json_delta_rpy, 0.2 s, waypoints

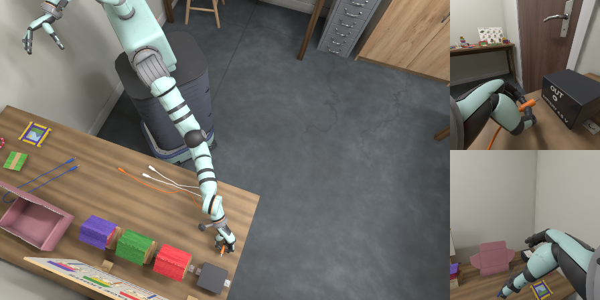R 354 69 442, 20 75 -63, 96 -4 26, 81, tips 13 -10 103, 18 89 104, 3 90 105. L 109 910 39, 52 41 -75, 63 -78 1, 0, tips 17 -30 89, 15 -48 91, 5 -38 53. Base. Camera 134 970 1210, -18 -34 -92, -89 46 0

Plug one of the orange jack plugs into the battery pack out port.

{"right": {"position": {"x": 0.3, "y": -0.1, "z": -0.1}}, "left": {"position": {"x": 11.1, "y": 11.2, "z": -5.2}, "rotation": {"roll": 0.2, "pitch": 0.3, "yaw": 0.4}, "thumb": {"thumb_x": 2.4, "thumb_y": -20.3, "thumb_z": -12.7}, "index": {"index_x": 5.4, "index_y": 20.0, "index_z": -15.9}, "middle": {"middle_x": 0.2, "middle_y": 0.0, "middle_z": 0.6}}}
